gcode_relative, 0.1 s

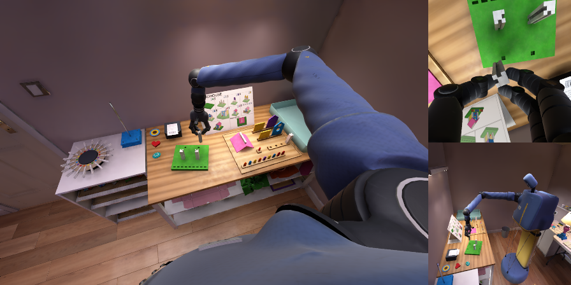R 816 -212 175, 0 4 -100, 58 82 3, 8, tips 0 -17 175, 15 19 178, -15 8 175. Base. Head -22 50. Camera 130 -36 911, 59 -24 -77, -37 -93 0

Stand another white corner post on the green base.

G91 G1 X9.2 Y24.8 Z-5.0 A0.1 B-0.1 C-3.3 S0.0
